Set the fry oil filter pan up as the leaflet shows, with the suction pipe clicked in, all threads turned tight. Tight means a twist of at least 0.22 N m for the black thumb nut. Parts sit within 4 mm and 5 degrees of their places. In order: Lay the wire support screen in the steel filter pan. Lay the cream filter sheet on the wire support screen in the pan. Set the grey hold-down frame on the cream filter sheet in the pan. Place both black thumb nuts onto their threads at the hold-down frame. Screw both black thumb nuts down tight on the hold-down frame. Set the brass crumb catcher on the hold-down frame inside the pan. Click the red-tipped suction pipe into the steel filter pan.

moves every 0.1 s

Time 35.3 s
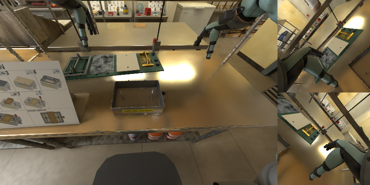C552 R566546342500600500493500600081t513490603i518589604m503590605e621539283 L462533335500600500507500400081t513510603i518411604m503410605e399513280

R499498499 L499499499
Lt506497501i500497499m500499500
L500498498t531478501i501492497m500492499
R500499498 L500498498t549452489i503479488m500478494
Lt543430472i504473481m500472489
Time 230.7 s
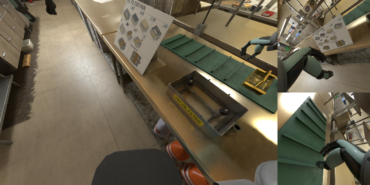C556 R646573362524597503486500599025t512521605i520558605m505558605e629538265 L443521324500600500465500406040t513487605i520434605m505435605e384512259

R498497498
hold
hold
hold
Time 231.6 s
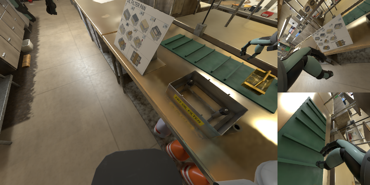C555 R646573362524597504486500599025t512521605i520558605m505558605e630539266 L443521324501600500465500406040t513487605i520434605m505435605e385512260

B505495500
hold
hold
hold
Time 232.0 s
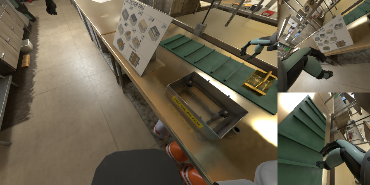C556 R646573361524597503486500599025t512521605i520558605m505558605e629538264 L443521324500600500465500406040t513487605i520434605m505435605e384511258

hold
hold
hold
hold
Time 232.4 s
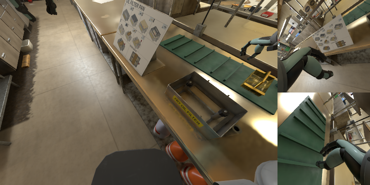C555 R646573362524597504486500599025t512521605i520558605m505558605e630539266 L443521324501600500465500406040t513487605i520434605m505435605e385512259

hold
hold
R502498494500498500500
R506498490500495500500
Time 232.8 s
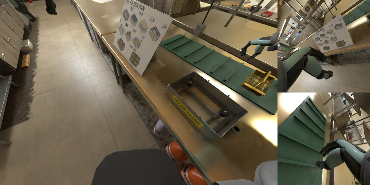C556 R647573361524597504484500599025t512521605i520558605m505558605e630538265 L443521324501600500465500406040t513487605i520434605m505435605e385511259

R512499483500491500500
R517499477500487500500
R520499474500486500500
R521499473500485500500
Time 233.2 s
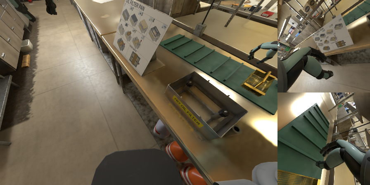C556 R654573352523597508467500594025t512521605i520558605m505558605e632536258 L443521324501600500465500406040t513487605i520434605m505435605e385512259

R521499473500485500500
R520499473500485500500
R520500473499485500500
R519501475499485500500 L499499499
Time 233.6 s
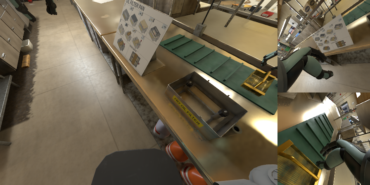C555 R663573341521597514446500584025t512521605i520558605m505558605e634536254 L443521324501600500465500406040t513487605i520434605m505435605e385512259

R516504482500488500500
R511507490499491500500
R505508498499495500500
R500507503e497513512 Le501499501
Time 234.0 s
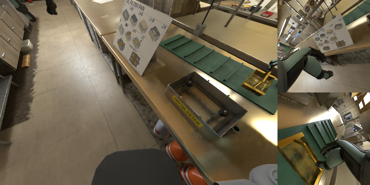C555 R669577337518597516434499575025t512521605i520558605m505558605e633540258 L443521324500600500465500406040t513487605i520434605m505435605e385512259

hold
hold
hold
hold
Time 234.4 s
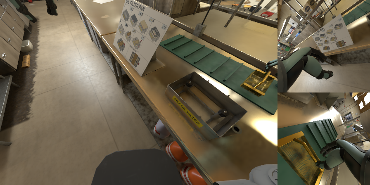C555 R669578338518597516434500575025t512521605i520558605m505558605e633542259 L443521324500600500465500406040t513487605i520434605m505435605e385512259

R499505499500499500500
R499512499e500512504
R499514499e501514503
R499513499e500512501
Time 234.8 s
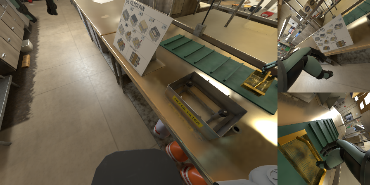C555 R669583338518597516434500575025t512521605i520558605m505558605e633546259 L443521324500600500465500406040t513487605i520434605m505435605e385511259

R499510498e501509502
R498507498t500503500i500498500m500497500
R498504498t500505500i500496500m500494500
R499501498t500505500i500496500
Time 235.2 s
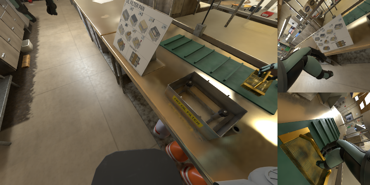C555 R669587338518597516434500575020t512523605i520556605m505556606e633549259 L443521324500600500465500406040t513487605i520434605m505435605e385511259

R499500499t500505500i500496500m500494500
Rt500505500i500495500m500494500
R499499499t500505500m500494500
R499499498t500505500i500495500m500494500
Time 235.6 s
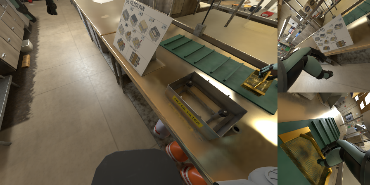C555 R669588338518597516434500575008t512529605i520551605m505548606e633549259 L443521324500600500465500406040t513487605i520434605m505435605e385511259

R499499498t500505500i500495500m500494500
Rt500505500i500495500
R498499499t500501500i500495500
Rt500501499i500496500m500499499
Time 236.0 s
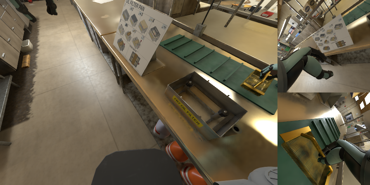C555 R669588338518597516434500575000t513533605i520546606m505543606e633549259 L443521324500600500465500406040t513487605i520434605m505435605e385511259

Rt501505498i499499499m500497498
Rt501509497i499498499m500496498
R499498498t501511496i499497498m499495497
Rt501509497i500498499m499496498
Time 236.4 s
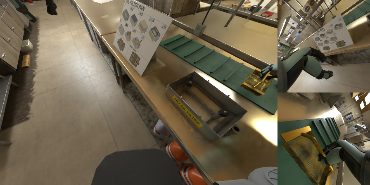C555 R669589338518597516434500575000t513536604i520544605m505541605e633549259 L443521324500600500465500406040t513487605i520434605m505435605e385511259

hold
R498495498
R498491498
R498485499i499497499
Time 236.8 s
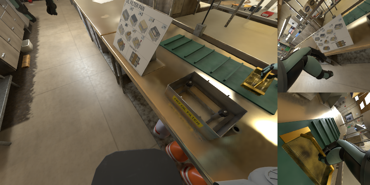C555 R669587338518597516434500575000t513536604i520544605m505541605e633549259 L443521324500600500465500406040t513487605i520434605m505435605e385511259

R497480498m500496498
R492475497500501500500t500508497
R484473496500503500500
R476476494500505500500
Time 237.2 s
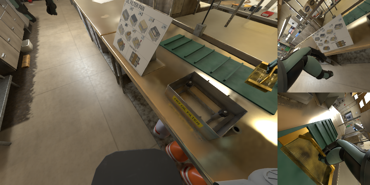C556 R666578337519597515436500576000t513537603i520544605m505541605e634543255 L443521324500600500465500406040t513487605i520434605m505435605e385511259

R469480493500506500500e503475470
R468483493500506500500e501477476
R468486495500505501500e501489483
R468487495500505501500
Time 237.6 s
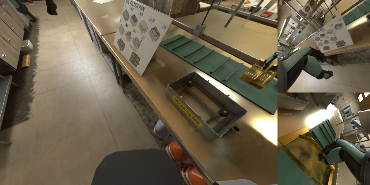C555 R651571336521597513444501583000t513537603i520544605m505541605e635534244 L443521324501600500465500406040t513487605i520434605m505435605e385511259

R469485494501505501500
R472485494501505501500
R479488495500504501500
R487492496500502500500
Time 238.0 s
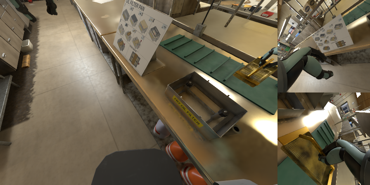C555 R641566334521597512450500586000t513537603i520544605m505541605e637537239 L443521324500600500465500406040t513487605i520434605m505435605e385511259

R494495498
hold
hold
hold
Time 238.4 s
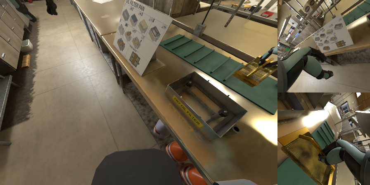C555 R640566334521597512450500586000t513537603i520544605m505541605e637537239 L443521324500600500465500406040t513487605i520434605m505435605e385511259

B500503499
B499512497
B497525494
B495538491
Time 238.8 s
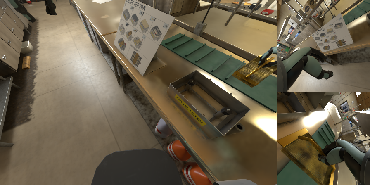C556 R639567334521597512450500586000t513537603i520544605m505541605e634537238 L442521324500600500465500406040t513487605i520434605m505435605e382512258

R492493496 B494549488
B494556487
B494558486
B494557486
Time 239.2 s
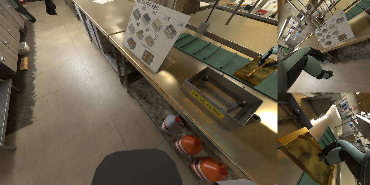C555 R640565334522597512449500586000t513537603i520544605m505541605e637537239 L443521324501600500465500406040t513487605i520434605m505435605e385512259

B494552487
B495544489
B496533492
B498519495
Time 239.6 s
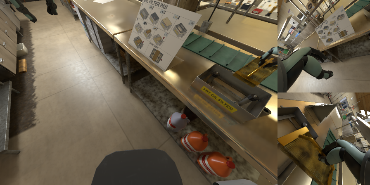C555 R641565334522597512450501586000t513537603i520544605m505541605e640537240 L443521324501600500465500406040t513487605i520434605m505435605e388511260

hold
hold
hold
hold
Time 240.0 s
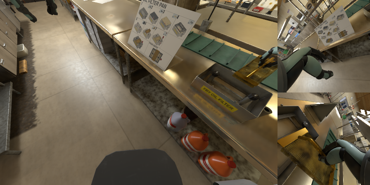C556 R640567334521597512450500586000t513537603i520544605m505541605e636537238 L443521324500600500465500406040t513487605i520434605m505435605e384511259

hold
hold
hold
hold
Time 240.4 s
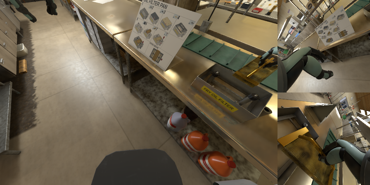C555 R640566334521597512450500586000t513537603i520544605m505541605e637537239 L443521324501600500465500406040t513487605i520434605m505435605e385511259

R495498496
R488496493500499500500
R480495489500498500500
R473493486500497500500
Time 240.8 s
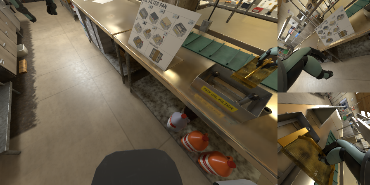C555 R634565331521597513448500585000t513537603i520544605m505541605e637540237 L443521324500600500465500406040t513487605i520434605m505435605e385511259

R469494484500497500500
R468495483500497500500
R471496484500497500500
R474499486500497501500
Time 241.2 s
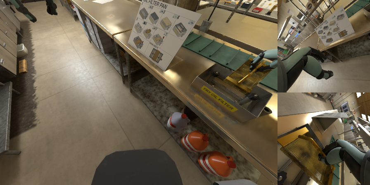C555 R621564324521597514444500583000t513537603i520544605m505541605e638544232 L443521324500600500465500406040t513487605i520434605m505435605e385511259

R482505491
R490510495499499500500
R495509497499499500500
R498506498
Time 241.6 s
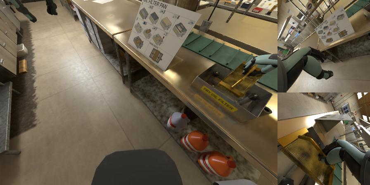C555 R617569323521597514443501582000t513537603i520544605m505541605e638546231 L443521324500600500465500406040t513487605i520434605m505435605e385511259

R499503498
hold
hold
hold
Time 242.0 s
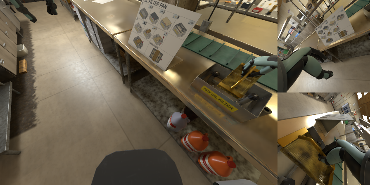C555 R617570322521597514443501582000t513537603i520544605m505541605e638547230 L443521324500600500465500406040t513487605i520434605m505435605e385511259

R498499499
R496501498
R496504498
R496506498
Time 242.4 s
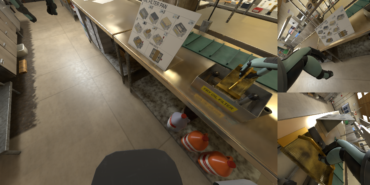C555 R616572322521597514443501582000t513537603i520544605m505541605e639547230 L443521324500600500465500406040t513487605i520434605m505435605e385511259

R497508498
R499510499
R500509499
R500508499
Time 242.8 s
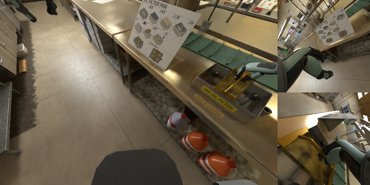C555 R616577322521597513443501582000t513537603i520544605m505541605e639549229 L443521324500600500465500406040t513487605i520434605m505435605e385511259

R500506500
R501505500
R501503500
R500501499
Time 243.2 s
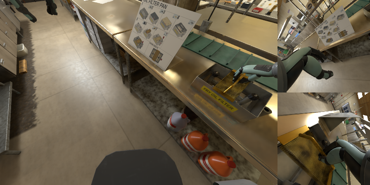C555 R617580323520597514443501582000t513537603i520544605m505541605e639550229 L443521324500600500465500406040t513487605i520434605m505435605e385511259

R499500499
hold
R500499499
hold
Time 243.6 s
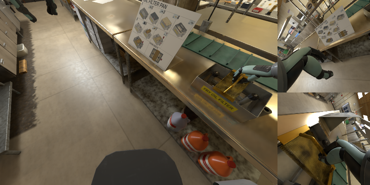C555 R617580323521597514443501582000t513537603i520544605m505541605e639550229 L443521324501600500465500406040t513487605i520434605m505435605e385511259

hold
R500497498500502500500
R500496497500503500500
R500497497t500504499i499498499m500497499
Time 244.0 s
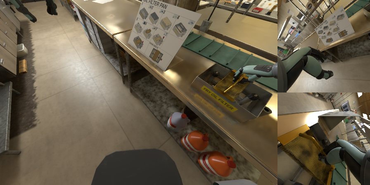C555 R617580323521597513445501583000t513537603i520544605m505541605e639550229 L443521324500600500465500406040t513487605i520434605m505435605e385511259

R501498497t500501500i500500499m500499500
R500499498t500505498i500498499m500497498
R499500499t500507498m499496498
R499501499t500508497i499497499
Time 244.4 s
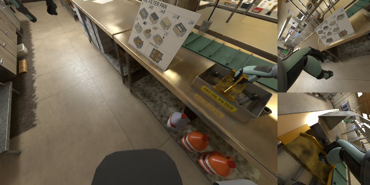C555 R617580322521597513445501584000t514537604i520545605m506541605e639551228 L443521324500600500465500406040t513487605i520434605m505435605e385511259

R499501499t500508497i499496499m499495498
hold
hold
hold
